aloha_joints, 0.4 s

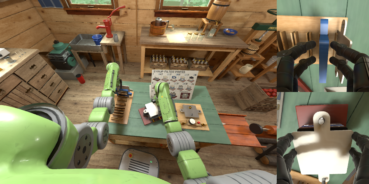R joints -21 -6 63 43 135 123 -56, 510 -47 120, 3 -4 -100, -83 -55 0, 114, tips 19 -66 148, 18 64 148, -18 64 148, -18 -65 148. L joints 15 23 38 37 41 -120 -147, 600 337 129, 0 0 -100, 99 11 0, 27, tips 19 22 147, 18 -22 147, -18 -22 146, -18 22 146. Torso joints 799. Base. Camera 106 19 837, 58 14 -80, 24 -97 0
[0.261, 0.397, 0.656, 0.648, 0.719, -2.102, -2.572, 0.22, 0.019, 0.022, 0.147, 0.018, -0.022, 0.147, -0.018, -0.022, 0.146, -0.018, 0.022, 0.146, -0.365, -0.106, 1.102, 0.744, 2.349, 2.141, -0.972, 0.90, 0.019, -0.066, 0.148, 0.018, 0.064, 0.148, -0.018, 0.064, 0.148, -0.018, -0.065, 0.148, 0.799, 0.000, 0.000, 0.000]

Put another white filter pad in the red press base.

[0.261, 0.396, 0.657, 0.649, 0.719, -2.103, -2.572, 0.15, 0.019, 0.017, 0.147, 0.018, -0.017, 0.147, -0.018, -0.018, 0.146, -0.018, 0.018, 0.146, -0.360, -0.107, 1.088, 0.749, 2.366, 2.126, -0.966, 0.78, 0.019, -0.041, 0.151, 0.018, 0.028, 0.150, -0.018, 0.028, 0.151, -0.018, -0.028, 0.150, 0.799, 0.000, 0.000, 0.000]
